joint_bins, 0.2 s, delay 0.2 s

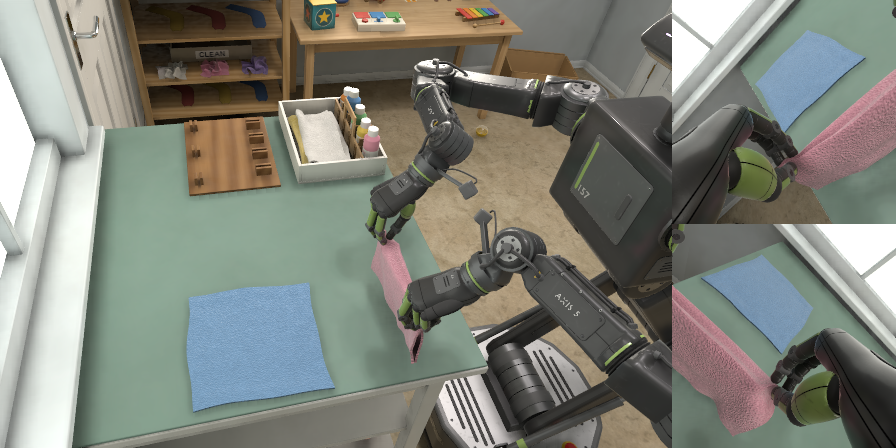R joints 84 37 -80 116 53 -83 67, 488 -81 940, 2 0 -100, 98 18 2, 0, tips 16 42 122, 23 59 125, 5 55 124, -10 43 56, -22 42 51. L joints 91 45 -89 118 57 -76 67, 490 127 941, 2 1 -100, -99 16 -2, 2, tips 17 -42 122, 24 -59 125, 6 -59 125, -10 -43 56, -22 -42 51. Torso joints 361. Base. Camera 805 594 1682, -21 -68 -70, -97 22 7

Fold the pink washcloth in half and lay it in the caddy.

135 127 133 125 137 123 124 0 128 128 128 128 128 128 128 128 128 128 128 128 128 128 128 139 126 128 125 139 125 125 0 128 128 128 128 128 128 128 128 128 128 128 128 128 128 128 127 128 128 128
